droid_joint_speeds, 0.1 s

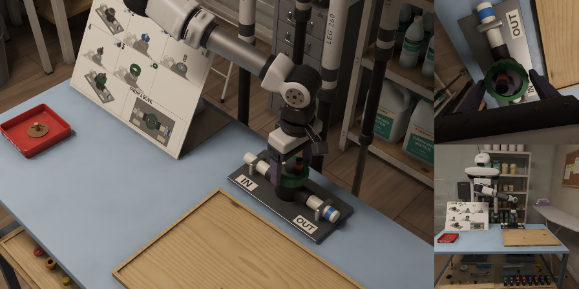R joints 3 104 -103 115 -83 73 24, 514 354 84, 1 0 -100, 100 -8 1, 83. Torso joints 672. Base. Camera 1258 893 1018, -51 -52 -69, -71 70 -1

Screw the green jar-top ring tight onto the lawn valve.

[0.01, -0.08, 0.04, 0.03, -0.08, 0.05, -1.90, 0.25, 0.000, 0.000, 0.000, 0.00]
